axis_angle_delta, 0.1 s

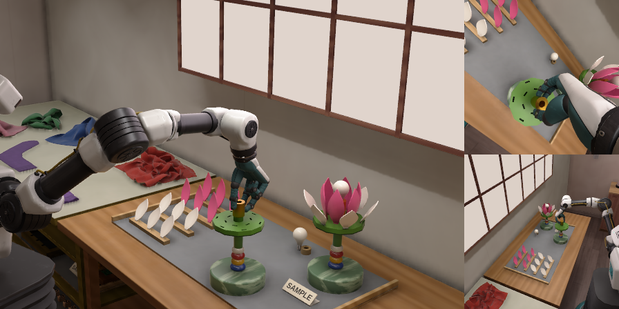R 461 -520 228, -39 5 -92, 92 -9 -39, 27, tips 14 25 124, 25 66 125, 5 68 125, -10 43 56, -22 41 51. Base. Camera -834 -1403 915, 77 54 -33, 58 -82 1

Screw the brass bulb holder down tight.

position: -0.1 0.0 -0.3; rotation: -0.01 0.14 -0.99 9.3; gripper: 1.2; thumb: 0.5 3.9 -1.7; index: -0.3 -1.7 -0.6; middle: 0.0 -2.0 -0.9; ring: 0.0 -0.1 0.0; little: 0.0 0.0 0.0
base: 0.0 0.0 0.0
